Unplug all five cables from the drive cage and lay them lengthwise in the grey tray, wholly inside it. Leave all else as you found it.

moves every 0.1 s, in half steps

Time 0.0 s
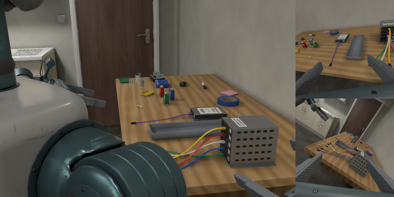C518 R557575378474520594588465532128e549625265 L454581506582538542544504410128e346620458

R499498498 L499498498500500500494
L513498494499502503500
L534500490498504504490
L566502481498506508500
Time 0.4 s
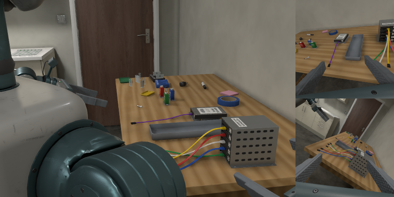C518 R557575378474520594588465532128e549625265 L457581505582539541543503410112e348619460

L596504472496508512490
L617504464495512515500
L625504458494514516489
L626504455495514518500e644478574
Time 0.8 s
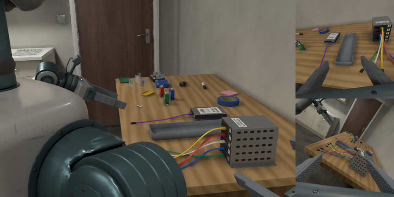C518 R557575378474520594588465532128e549625265 L477583499581548534537504407091e363614474

L626504453495514518490
L627504450495514518500
L626504448493514519490
L623504448493514519500
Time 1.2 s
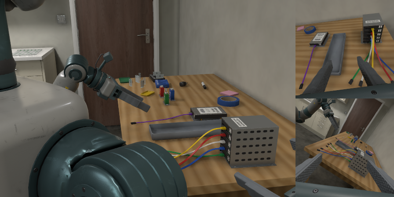C518 R557575378474520594588465532128e549625265 L499584491578557526529504404071e390610483

L623504448493516519490
L622504446495516518500
L622504446495514518490
L621504444495514518500e640468489
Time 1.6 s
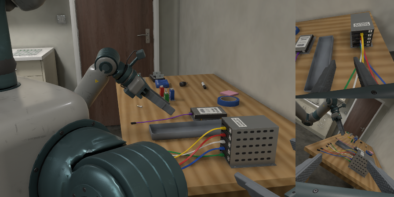C518 R557575378474520594588465532128e548625265 L518585483573566518521504402051e415604486

L619504445493514519491
L618504444493514519500e617448490
L615504446494514516496e603434494
L599504454494512513500
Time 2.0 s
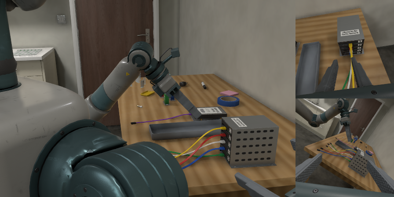C518 R557576378474520594588465532128e548625265 L541586473565575509511501401038e436595484

L578502462495510510500
L549500476497506507500
L525498487
hold
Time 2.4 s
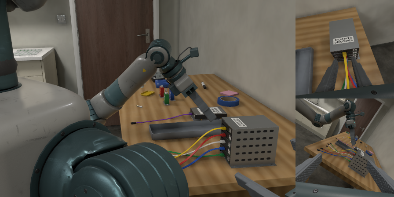C518 R558576378474520594588465532128e549625265 L550587469562578505508500400038e446590482

hold
hold
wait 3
L493496500
hold
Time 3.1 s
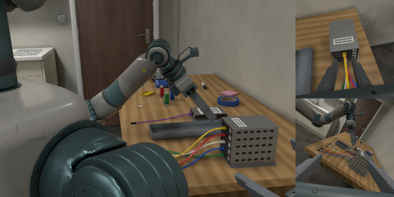C518 R557575378474520594588465532128e549625265 L550587469562578505508500400038e446590482

hold
hold
L500500500500500500497
L513514501500500500497
L527532502
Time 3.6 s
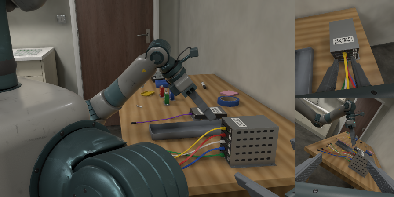C518 R557575378474520594588465532128e549625265 L550587469562578505508500400035e446590482

L539548501501500497500
L543554504
L535548503
L525534503501500497500
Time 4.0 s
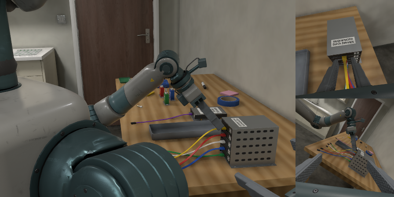C518 R557576378474520594588465532128e549625265 L557596470563578505508500400035e448594479

L514520500
L504508500
hold
hold
